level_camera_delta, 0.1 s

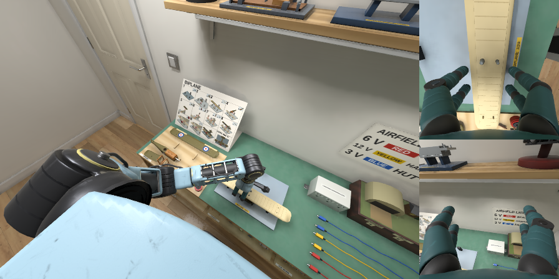R 468 141 87, 36 29 89, 92 5 -39, 112, tips 19 -66 131, 19 66 131, -19 66 131, -19 -66 131. L 149 668 232, 3 100 0, -54 1 -84, 66, tips 19 40 131, 19 -42 131, -19 -43 131, -19 39 131. Base. Head 33 52. Camera 729, 0 79 62, 100 0 0

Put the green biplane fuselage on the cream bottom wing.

R500500500500500500500 L500500500500500500501t500502500i500501499m500502500r500503500
